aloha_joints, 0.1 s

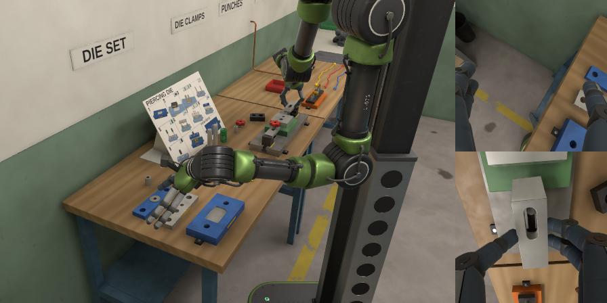R joints 90 22 64 -36 -103 -66, 20 -712 105, 1 -1 -100, 89 -45 1, 30, tips 0 -22 144, 12 25 146, -12 25 146. L joints 15 -9 114 50 -80 61, 540 232 231, 67 0 -74, 0 -100 0, 126, tips 0 75 145, 12 -74 147, -12 -74 147. Torso joints 829. Base. Camera 399 1057 869, -4 -86 -50, -100 3 3
[0.263, -0.156, 1.986, 0.873, -1.397, 1.072, 1.00, 0.000, 0.075, 0.145, 0.012, -0.074, 0.147, -0.012, -0.074, 0.147, 1.571, 0.392, 1.118, -0.623, -1.801, -1.159, 0.23, 0.000, -0.022, 0.144, 0.012, 0.025, 0.146, -0.012, 0.025, 0.146, 0.829, 0.000, 0.000, 0.000]

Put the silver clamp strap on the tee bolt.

[0.264, -0.156, 1.986, 0.874, -1.397, 1.071, 1.00, 0.000, 0.075, 0.145, 0.012, -0.074, 0.147, -0.012, -0.074, 0.147, 1.570, 0.398, 1.063, -0.616, -1.753, -1.131, 0.12, 0.000, 0.002, 0.134, 0.012, 0.001, 0.138, -0.012, 0.000, 0.136, 0.829, 0.000, 0.000, 0.000]
